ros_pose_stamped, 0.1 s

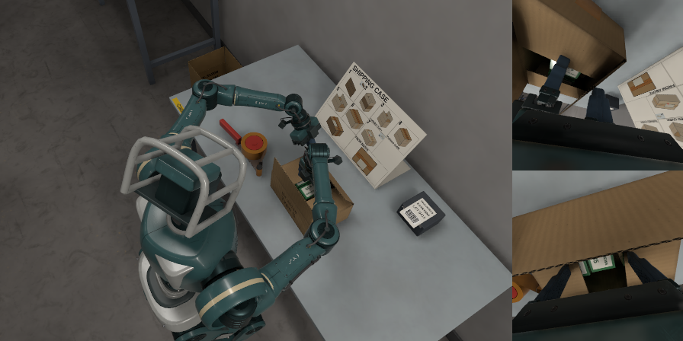R 505 95 128, 0 0 -100, 1 -100 0, 104. L 573 180 186, 22 -53 -82, 93 36 2, 0. Base. Camera -53 -469 1443, 27 46 -85, 88 -47 2
right_pose: {position: {x: 0.5051, y: 0.0947, z: 0.1278}, orientation: {x: 1.000, y: 0.007, z: 0.001, w: 0.001}}
right_gripper: {position: 0.1042}
left_pose: {position: {x: 0.5730, y: 0.1803, z: 0.1859}, orientation: {x: 0.540, y: 0.786, z: -0.161, w: 0.254}}
left_gripper: {position: 0.0000}
base: {forward: 0.0000, left: 0.0000, turn_left: 0.000}

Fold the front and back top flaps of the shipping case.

right_pose: {position: {x: 0.5051, y: 0.0950, z: 0.1261}, orientation: {x: 1.000, y: 0.006, z: 0.000, w: 0.001}}
left_pose: {position: {x: 0.5637, y: 0.1798, z: 0.1713}, orientation: {x: 0.542, y: 0.786, z: -0.164, w: 0.247}}
left_gripper: {position: 0.0004}
base: {forward: -0.0001, left: 0.0001, turn_left: 0.000}
